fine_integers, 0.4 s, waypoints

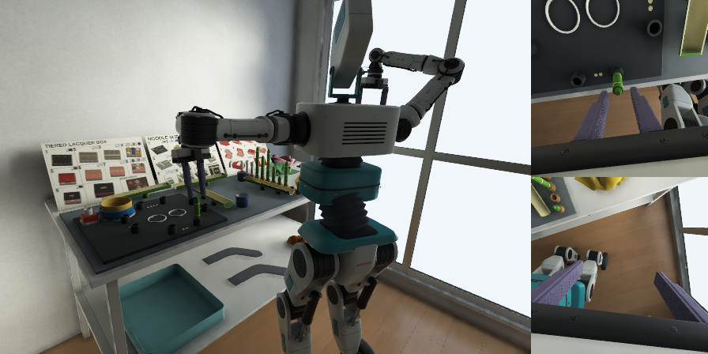R 300 -323 1225, 0 0 -100, 0 -100 0, 128. L 178 506 946, -15 -8 -99, 42 -91 1, 40. Base. Camera -771 600 1285, 90 -34 -28, -34 -94 3
29985,-32259,122456,31414,-26,14,12800,17789,50561,94605,30133,6696,-2551,3992,0,0,0

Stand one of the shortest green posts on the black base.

29997,-32253,122456,31416,-25,13,12800,22373,45649,97114,30081,7490,-2051,3992,4,3,0
